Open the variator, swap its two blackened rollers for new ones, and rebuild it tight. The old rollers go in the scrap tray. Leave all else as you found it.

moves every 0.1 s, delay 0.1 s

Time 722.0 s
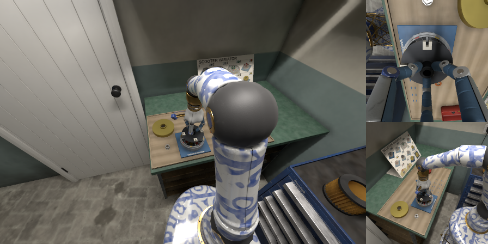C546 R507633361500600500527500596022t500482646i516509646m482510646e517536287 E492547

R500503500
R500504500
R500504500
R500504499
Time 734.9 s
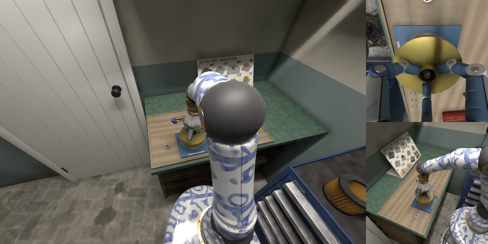C546 R507639361500600500528500596032t500477632i521512632m478512632e515537289 E492547

hold
hold
R500500500
R500502500
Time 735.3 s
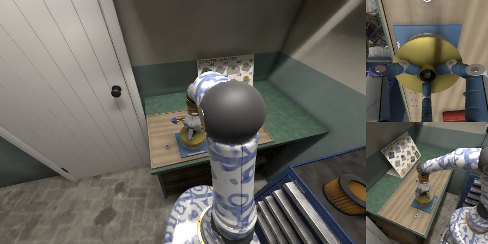C546 R508639361500600500528500596032t500478632i521513632m478512632e515537289 E492547

R500504500
R501504500
R501504499
R500505499
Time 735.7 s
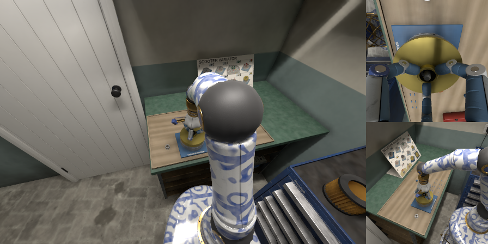C546 R508641361500600500528500596032t500478632i521513632m478512632e514538290 E492547

R500505500m534483467
R500504500
R500504500
R500505500
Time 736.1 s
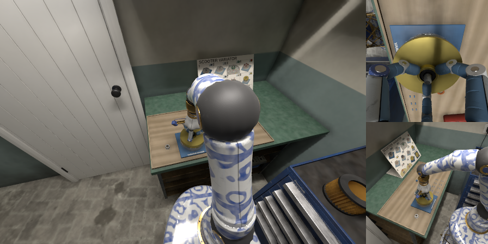C546 R508643361500600500528500596032t500478632i521513632m478512632e514538291 E492547

hold
R500499500m534483469
hold
hold
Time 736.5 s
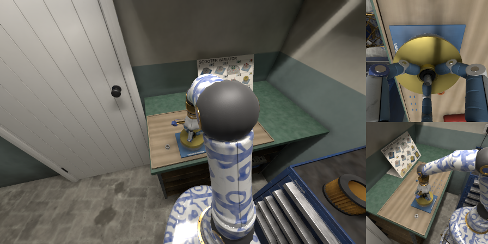C546 R507643361500600500528500596032t500478632i521512632m478512632e513538291 E492547

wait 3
R501500500t500516489i475488482m525487482
Rt500504498i493497497m507496497
Rt500499500i500500501m500500501
Rt500498500i501501500m499501500
Rt500498500i501501500m498501500
Rt500498499i501501499
Rt500493500i505503500m495503501
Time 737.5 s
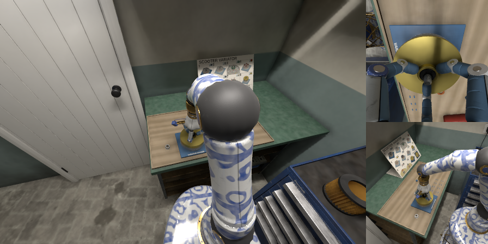C546 R508643361500600500528500596037t500475632i523513633m477513632e513538291 E492547

Ri505503500
Rt500496501m498502500
Ri501500500
R500496500i499500500
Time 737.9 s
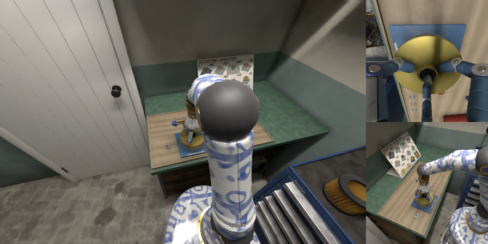C546 R508643361500600500528500596047t500469633i528516633m473516633e513538291 E492547

R500485500
R501475501t500503500i497498500m503498500
R506470504t500504500i496497500m504497500
R513471509i496497500m504497500
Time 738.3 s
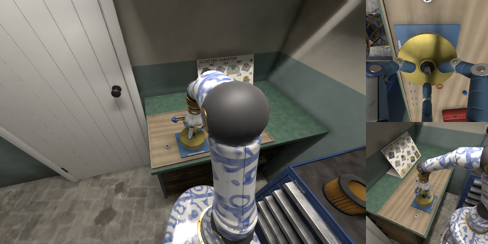C546 R508635361500600500528500596043t500470633i526515633m475515633e515537289 E492547

R527479518t500504500i496498500m503498500
R537491525t500505498i495497497m505497497
R541503528t500501500i499500500m501500500
R541513527t500502499i496498499m504498499
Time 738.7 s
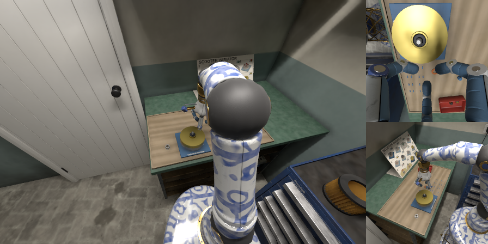C546 R521628369499600500528500596032t500476632i521512631m480512631e517537291 E492547

R539521525t500507496i489494494m511494494
R533527521t500500501i501501501m499501501
R522528514i504502502
R512524508m493504504
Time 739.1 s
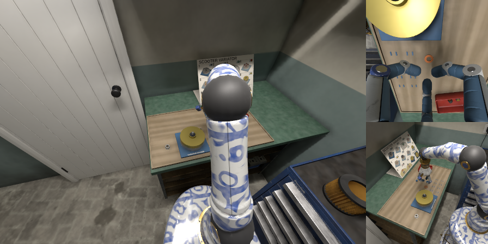C546 R536638380499600499528501596024t500478631i517510630m484510630e518544305 E492547

R505513503
hold
hold
R500500500500500500500
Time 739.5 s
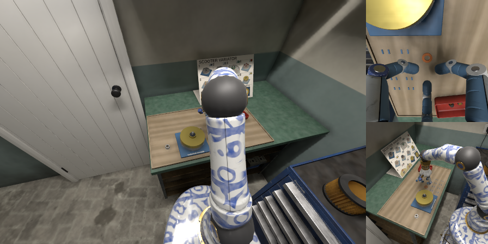C546 R538643381500600500528500596033t500475633i521512632m479512633e518546310 E492547

R500505500
R500517500
R500528500
R500531500
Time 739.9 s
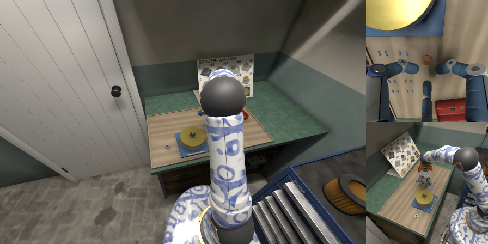C546 R538648381500600500528500596033t500475633i521512632m479513633e518547311 E492547

R499527500
R499519499
R500512499
hold
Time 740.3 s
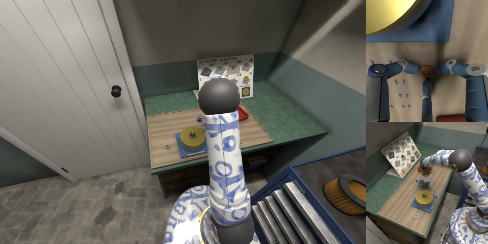C546 R538659381500600500528501596033t500475633i521512632m479512633e517551316 E492547

R500501500
Rt500503499i499500500m501499500
Rt500507499i496498500m504497500
Rt500506500
Ri496498500m504497500
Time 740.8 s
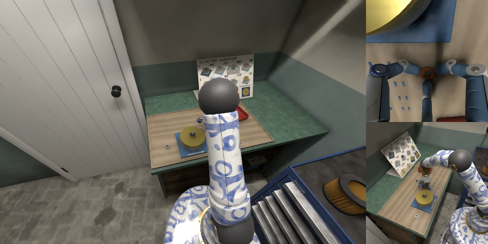C546 R538660381500600500528500596029t500478632i520512632m480512633e517551317 E492547

Rt500503500i496498500m504498500
Rt500498500i496498500m501500500
Ri499499501
Rt500501498i497498498m504498497
Rt500504498i496498497m506497497
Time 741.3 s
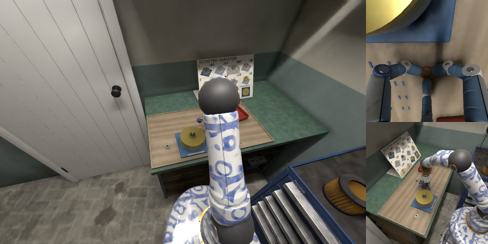C546 R538659381500600500528500596023t500480633i516509633m482510633e517551317 E492547

Ri496498497
Ri495497497m506497497
R500500500t500504498i494497496m507496496
R500491500t500505498
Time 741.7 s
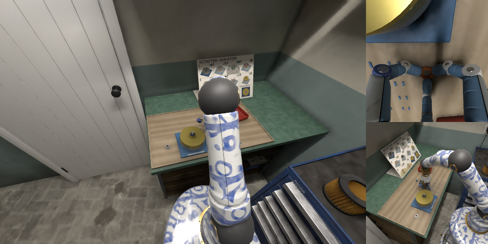C546 R538659381500600500528500596022t500481632i516509632m483510633e517551317 E492547

R499477500t500505497i493496495m508495495e497493490
R495464497
R490457494t500507496i491495494m510494494
R483456489
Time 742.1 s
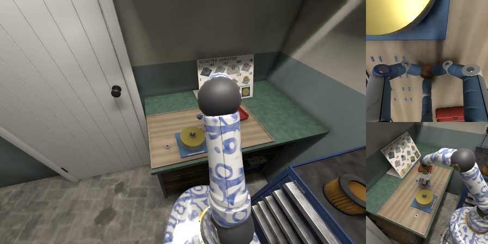C546 R537650380500600500528500596022t500481632i516509632m483510633e517548312 E492547

R475460484
R469467479
R464474476
R460484475
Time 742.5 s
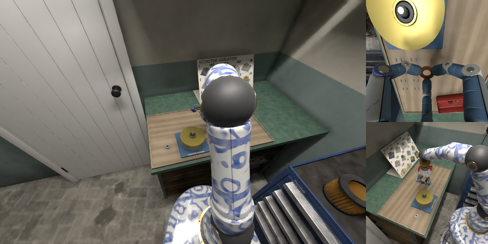C546 R527633374500600501528500596022t500481633i516509632m483510633e517540298 E492547

R459495474
R466506478
R477516485
R489515492
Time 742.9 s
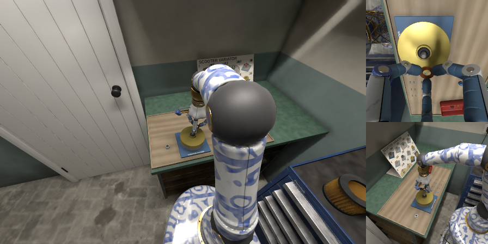C546 R511630363500600500528500596022t500481633i516509632m483510633e517536288 E492547

R496507497
hold
hold
hold
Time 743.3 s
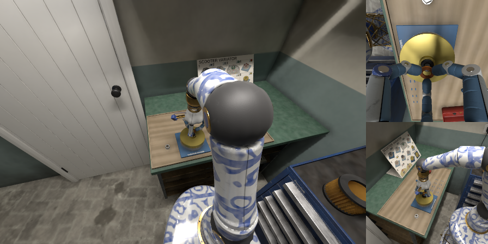C546 R507634361500600500528500596022t500481633i516509632m483509633e516536288 E492547

R501501500i492496495
R500503500
R500504500
R500505500
R500505500
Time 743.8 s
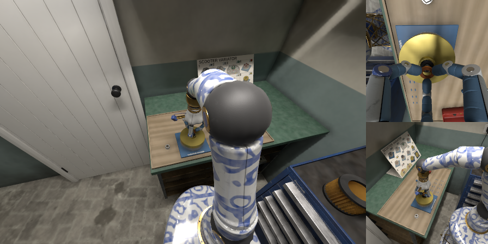C546 R508635361500600500528500596022t500481633i516509632m483510633e516537288 E492547

R500505500
R500504500
R500504500
R500505500
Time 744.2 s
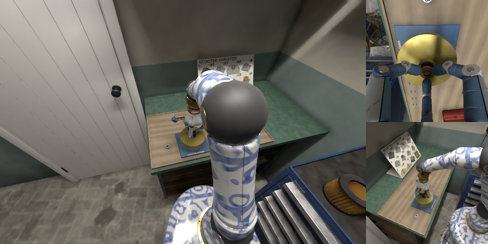C546 R508637361500600500528500596022t500481633i516509632m483510633e515537289 E492547

R500505500
R500504500
R500504500
R500503500
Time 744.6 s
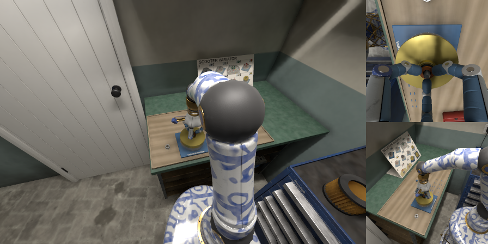C546 R508640361500600500528500596022t500481633i516509632m483510633e515537290 E492547

hold
hold
Ri493496496m509495494
Rt500503498i497498498m504498497
Rt500499500i501500500m499500500
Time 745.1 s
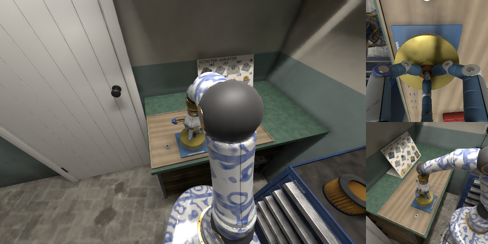C546 R508640361500600500528500596022t500481632i516509632m483510633e514538290 E492547

Ri501501500
Rt500498500i502501500m498501500
Rt500496500i503502500m497502500
Rt500495500i504503500m496503500
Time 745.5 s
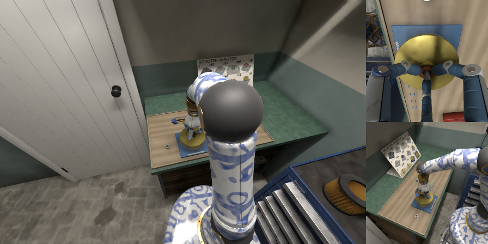C546 R508640361500600500528500596024t500480632i517510632m482510633e514538290 E492547

Ri504502500
hold
hold
hold
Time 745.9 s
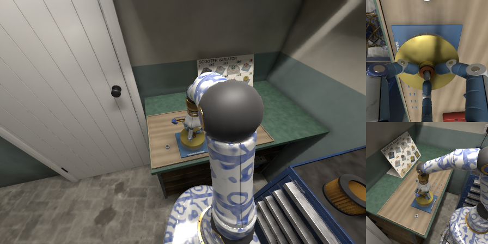C546 R508640361500600500528500596033t500475632i521512632m479512633e514538290 E492547

R500492500
R500481500
R500475500
R500474500
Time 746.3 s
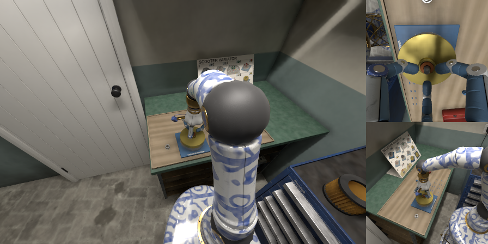C546 R508635361500600500528500596034t500475632i522512632m478513633e516537289 E492547

R500483500
R500494500
hold
hold
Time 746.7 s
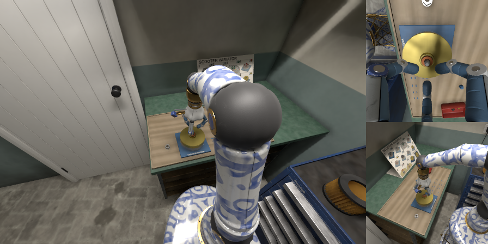C546 R508629361500600500528500596034t500475632i522512632m478513633e518536286 E492547

R500499500
Rt500496503i503502503m497502503
Rt500482512i515509512m484509512
Rt500464516i534520516m466519516
Rt500454511i539523511m461522511
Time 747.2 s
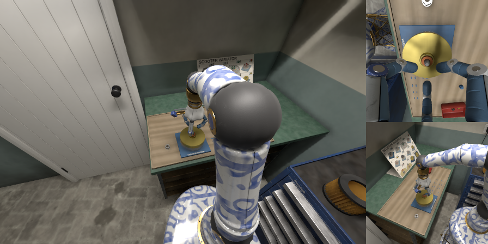C546 R507629361500600500528500596045t500469637i526515637m474515638e518536286 E492547

Rt500464502i534520502m466519501
Rt500478497m481511497
hold
Rt500496499
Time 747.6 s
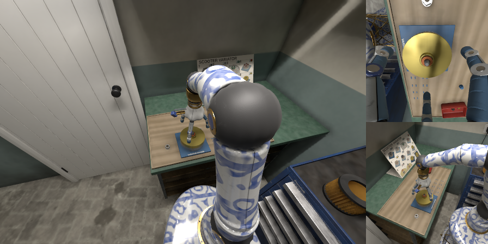C546 R507629361500600500528500596141t500422648i568540648m432539647e518536286 E492547

Rt500501500i500500499m501500500
R496498499500490500500t500509500i495497500m506497500
R489495498500477500500i490494500m511494500
R483494496500466500500t500511500i490494500m510494500
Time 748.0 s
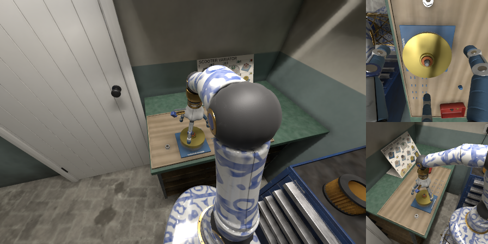C546 R507629361500600500522500598142t500422647i569540647m432539647e518536286 E492547

R479495495500459500500t500509500i491495500m509494500
R476497494500455500500t500507500i491495500m510494500
R475498494499453500500t500505500i491495500m510495500
R476500494499454500500t500505500i491495500m510495500
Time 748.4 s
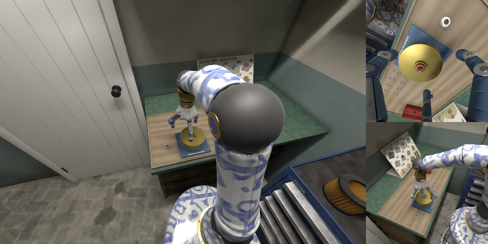C546 R498627359500600500463500593114t500434647i556533647m445532647e518535285 E492547

R476502494500454501500t500507500i491495500m509495500
R475503494500454501500t500508500i491494500m510494500
R476505494500453500500t500508500i491494500m509495500
R477508495500454500500t500508500i490494500m510494500e491502503
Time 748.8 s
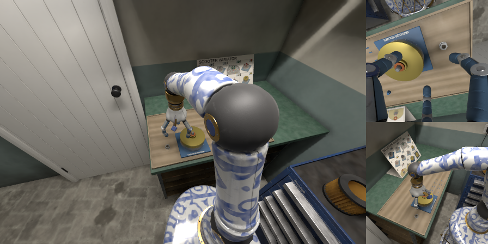C546 R487627356500600500411500546091t500442647i545526647m457525647e516536285 E492547

R479511495499454500500t500508500i490494500m505497500e490503504
R482515495499454500500t500508500i489494500m507496500
R485518497500455501500t500511500i490494500m505497500
R490518498500460501500t500512500i488494500m509494500
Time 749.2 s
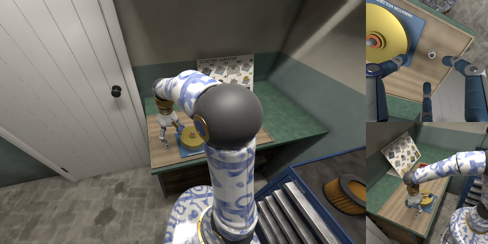C546 R478632353501600499403501477069t500452647i534519647m465520647e512537287 E492547

R496515499500468500500t500512500i494497500m511493500
R499510499500481500500t500513500i494497500m505497500
R500504499500493501500t500512500m506497500
Rt500508498i488493496m511494496
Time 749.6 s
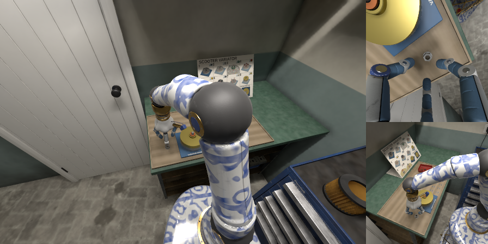C546 R475639353501600500424500435043t500467647i524514647m475514647e511538290 E492547

Rt500501500i499499500m502499500
Rt500501500i501501500m499500500
R500510500500505500500m497502501
R500524500500511500500
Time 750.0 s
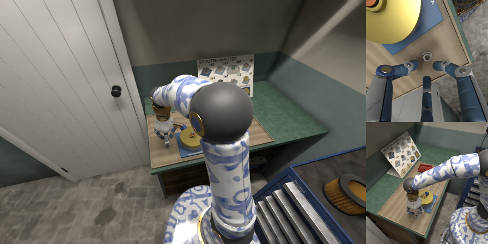C546 R475639353500600500425499434032t500474646i519511646m480512646e511538290 E492547

R499530500500510500500
R500529499
R500523499
R500515500
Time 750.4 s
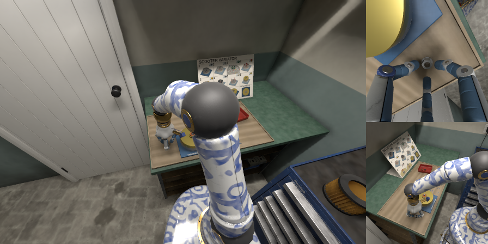C546 R475651353500600499418499443034t500475647i521513647m479512646e507541295 E492547

R500508500
hold
hold
Rt500501500i499499500
